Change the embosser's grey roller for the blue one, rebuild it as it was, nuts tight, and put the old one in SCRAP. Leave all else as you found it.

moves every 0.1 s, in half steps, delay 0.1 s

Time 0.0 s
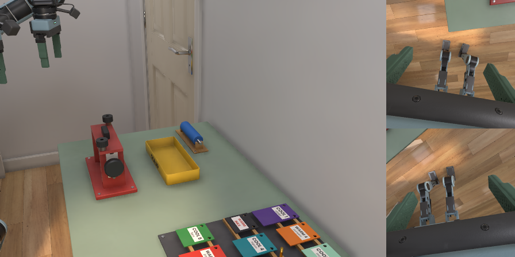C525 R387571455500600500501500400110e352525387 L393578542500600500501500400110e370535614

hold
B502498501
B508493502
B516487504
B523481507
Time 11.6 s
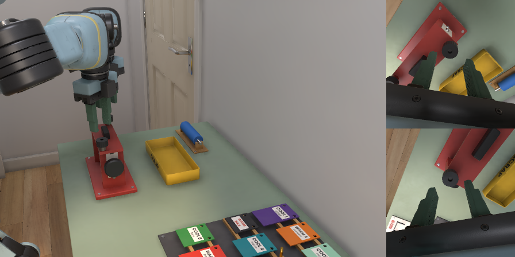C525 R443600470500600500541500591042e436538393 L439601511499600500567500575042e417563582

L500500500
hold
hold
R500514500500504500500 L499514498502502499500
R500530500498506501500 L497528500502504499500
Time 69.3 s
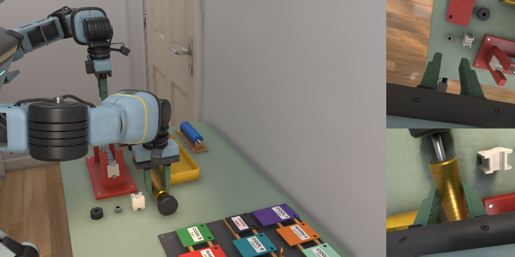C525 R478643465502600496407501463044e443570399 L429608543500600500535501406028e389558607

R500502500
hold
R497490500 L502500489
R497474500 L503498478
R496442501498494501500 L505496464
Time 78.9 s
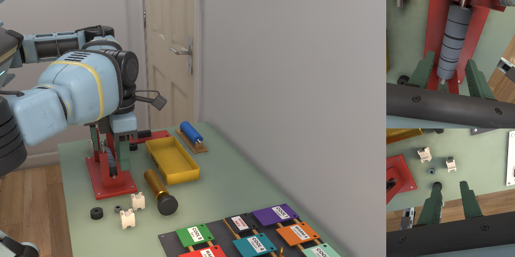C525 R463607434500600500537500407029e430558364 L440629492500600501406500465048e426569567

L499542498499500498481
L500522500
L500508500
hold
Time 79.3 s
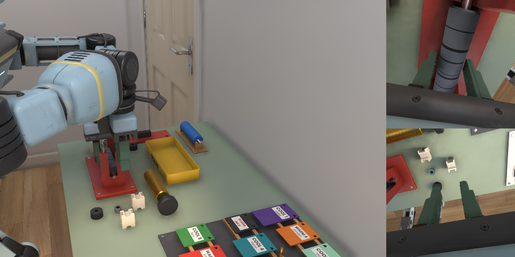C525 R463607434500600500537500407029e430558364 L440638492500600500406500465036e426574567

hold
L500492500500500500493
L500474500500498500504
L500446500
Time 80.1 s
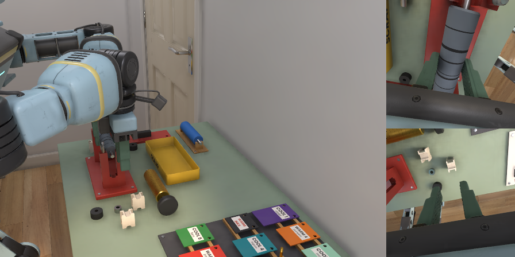C525 R463607434500600500537500407029e430558364 L440619492501600501407501464035e426566567

L504410502
L518446507
L539484516
L563520525
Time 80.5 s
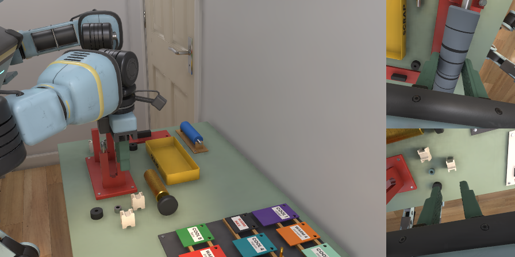C525 R463607434500600500537500407029e430557364 L443604493500600501406501465035e424556567

L579544533
L589558536e502530503
L595562537e505530496
L597562537e507534490
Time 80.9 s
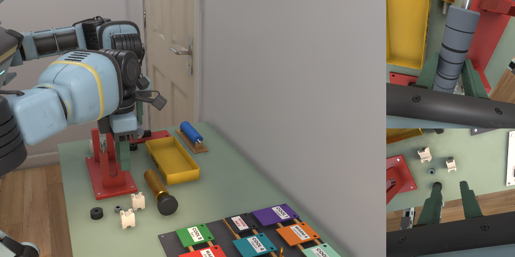C525 R463607434500600500537500407029e430558364 L460614500500600501407500464035e425561568

L596562539e508534484
L585570534e509534478
L570578528499500498500e509538476
L545580517
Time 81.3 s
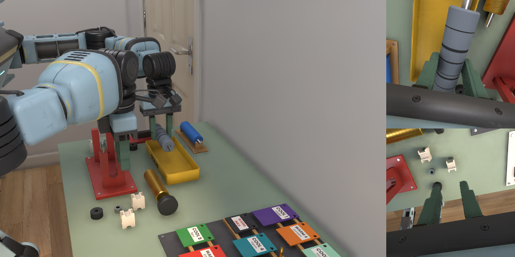C525 R463607434500600500537500407029e430558364 L479628508499600500407500464035e427569564

L519574506
L503558500
L499540498
L500522500
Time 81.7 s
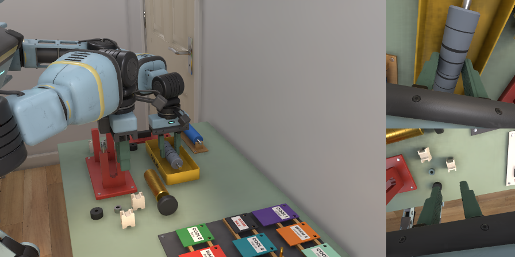C525 R463607434500600500537500407029e430558364 L483642510500600500407500464035e428577561

L499508498
hold
hold
L500498500
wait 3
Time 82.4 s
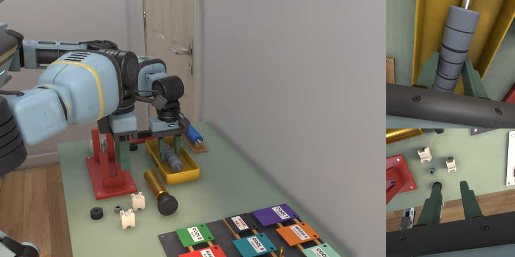C525 R463607434500600500537500407029e430558364 L483644510500600500407500465035e427578561

L500500500500500500513
hold
hold
hold
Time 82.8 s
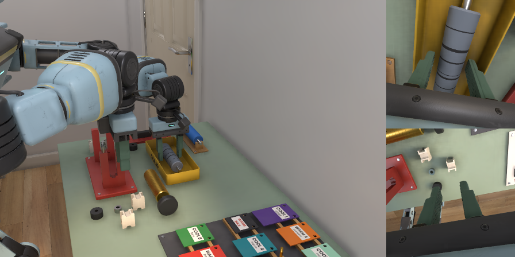C525 R463607434500600500537500407029e430558364 L483644510500600500407500464048e427578561

L500498500
L500484500
L500464500
L504442512
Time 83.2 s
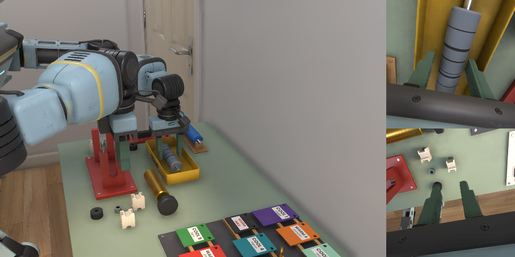C525 R463607434500600500537500407029e430558364 L483641510500600500407500465048e427578561

L510430527500500500503
L525444561
L537468594e490480530
L545484614e489486528
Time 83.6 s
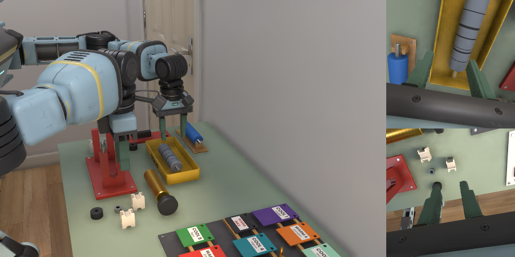C525 R463607434500600500537500407029e430558364 L488629522500600500407500465051e426571567

L546486615e491492522
L541488606e498494511
L537492590
L529490566
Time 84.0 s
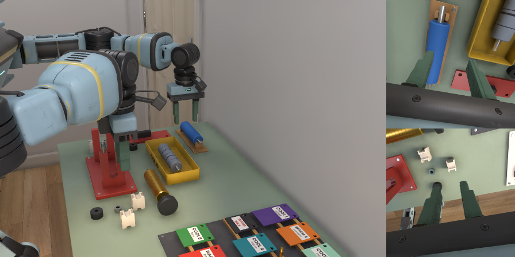C525 R463607434500600500537500407029e430558364 L496627542499600500407499465051e425570570

L517494542
L508498521
hold
hold
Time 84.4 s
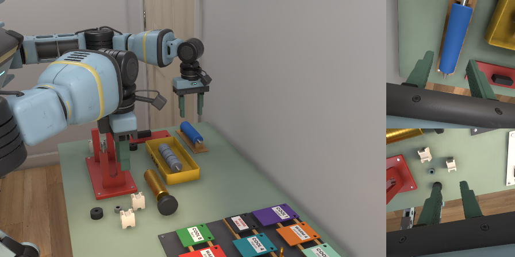C525 R463607434500600500537500407029e430558364 L500625550500600500407500465051e425570569

hold
L499520498
L496542498
L496562498
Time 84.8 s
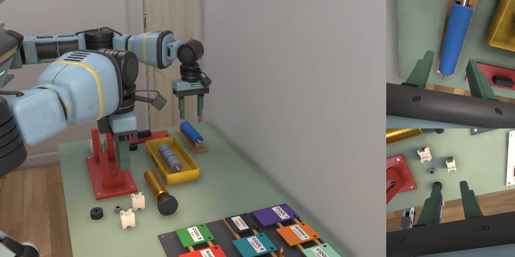C525 R463607434500600500537500407029e430558364 L499628550500600500406500465051e425570569

L499566498
L499554498
L499536498502500499478
L502518499
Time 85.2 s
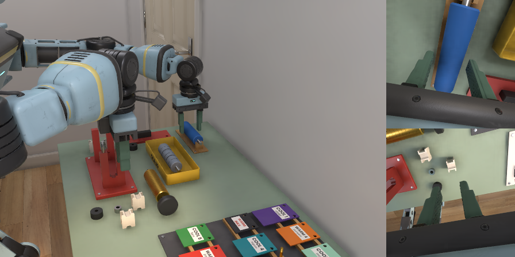C525 R463607434500600500537500407029e430558364 L499641549500600500407500464047e425578568

L500506500
hold
L500498500
L500482500500500500493
L500462500500500500504e498474504
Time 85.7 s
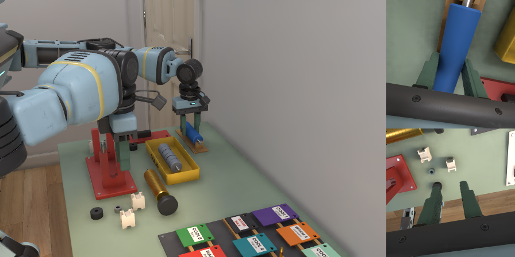C525 R463607434500600500537500407029e430558364 L499642549500600501406500465035e425578568

L495436494e499460508
L482422483
L460430460
L436444438
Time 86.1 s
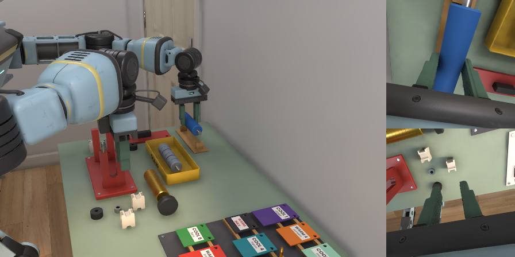C525 R463607434500600500537500407029e430557364 L496628547501600501407501464035e423570573

L420454422
L416456418e487476522
L414460414e491478514
L415460416e496480505
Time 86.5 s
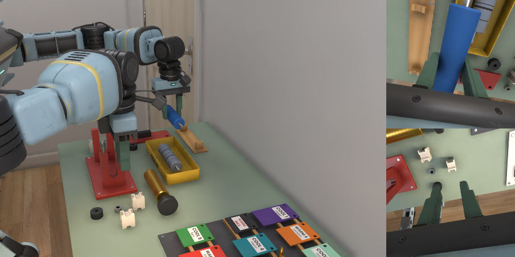C525 R463607434500600500537500407029e430557364 L482620533501600501407501465035e420567578

L414462417e500480497
L414456414e506472485
L414458414
L414460414
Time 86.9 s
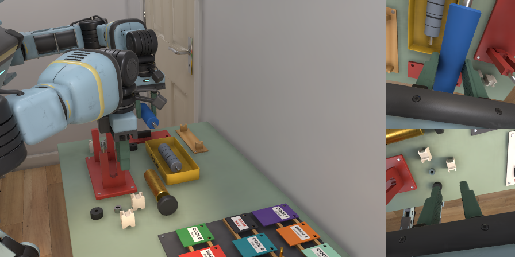C525 R463606434500600500537500407029e430557364 L464612516501600501407501464035e420562578

L418462416
L424466424500500503500
L439486438e515482464
L455510453
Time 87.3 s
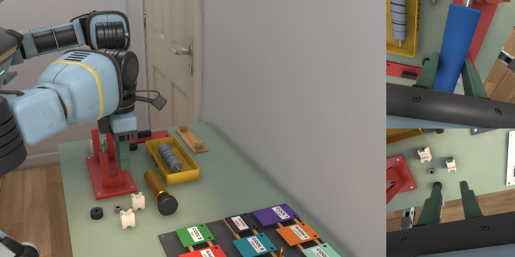C525 R463607434500600500537500407029e430558364 L445603497500600501407501464035e424556569

L475542473
L490562490
L500554500
L501536502
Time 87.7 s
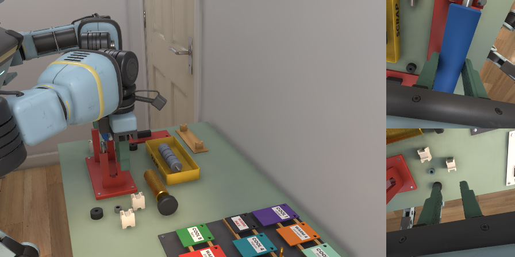C525 R463607434500600500537500407029e430558364 L440611492500600501407500464035e425560567

L500518500
hold
hold
L498514501
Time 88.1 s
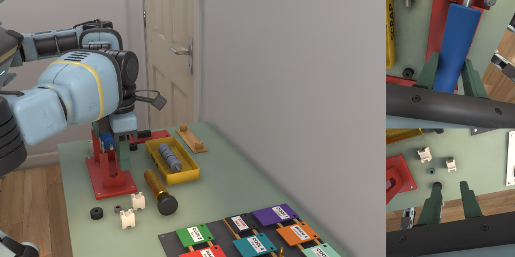C525 R463607434500600500537500407029e430558364 L440617492500600501407500464035e426563567

L498530504
L498548504
L500556500e499526506
L499556498e500524503
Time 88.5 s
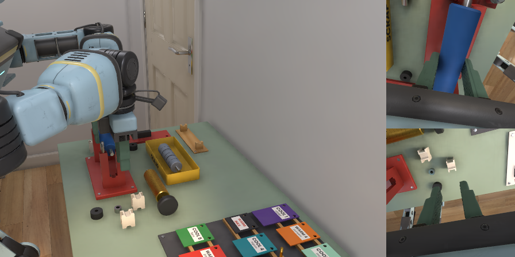C525 R463607434500600500537500407029e430558364 L440624493500600501407500464035e425568567

L500544500e500520500
L500530500
L500520500
L500516500
